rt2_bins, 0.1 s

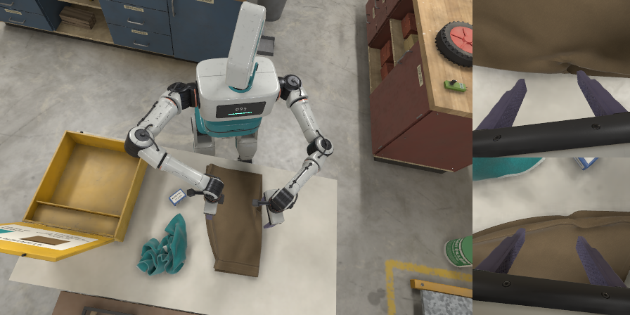R 470 -159 92, 0 0 -100, -95 32 1, 90. L 545 60 115, -2 -5 -100, -100 1 2, 90. Base. Camera 786 -243 1330, -39 17 -90, 17 98 11

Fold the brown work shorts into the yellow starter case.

0 130 129 126 128 128 128 76 128 123 123 130 127 117 76 128 128 128
